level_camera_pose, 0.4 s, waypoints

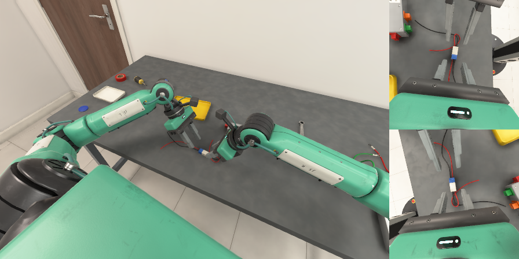R 65 495 352, -46 84 29, 53 0 85, 36. L -3 488 392, 48 82 -31, -54 -1 -84, 36. Camera 1337, 0 73 68, 100 0 0
R516624338454584529553500585036 L499622348548582469446499416036

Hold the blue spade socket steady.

R516624338453583529553501585036 L500624347548582469446499416036
